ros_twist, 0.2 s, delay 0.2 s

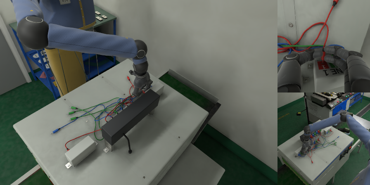R 838 -12 26, -5 25 -97, -3 97 26, 3, tips 0 -14 160, 15 10 161, -15 12 161. Base. Camera 1302 -660 887, -41 54 -74, 73 68 9

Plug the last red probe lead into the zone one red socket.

twist: {linear: {x: 0.025, y: 0.001, z: 0.001}, angular: {x: 0.00, y: 0.00, z: 0.00}}
gripper: {position: 0.000}
thumb: {thumb_x: 0.000, thumb_y: 0.000, thumb_z: 0.000}
index: {index_x: 0.000, index_y: 0.000, index_z: 0.000}
middle: {middle_x: 0.000, middle_y: 0.000, middle_z: 0.000}
cmd_vel: {linear: {x: 0.000, y: 0.000}, angular: {z: 0.00}}
